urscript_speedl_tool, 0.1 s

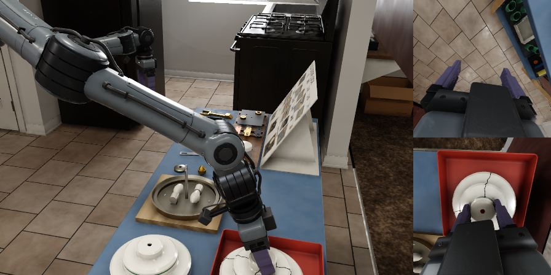R 129 601 626, 35 94 0, 1 0 -100, 57. L -245 555 1555, 0 100 0, 49 0 -87, 94. Base. Camera 684, 0 45 89, 100 -1 0

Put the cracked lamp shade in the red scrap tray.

speedl(in_tool([0.000, 0.000, 0.000, 0.00, 0.00, 0.00]), a=5) # right
rq_move(63) # right
speedl(in_tool([0.000, 0.000, 0.000, 0.00, 0.00, 0.00]), a=5) # left
rq_move(0) # left
set_base([0.000, 0.000, 0.00])
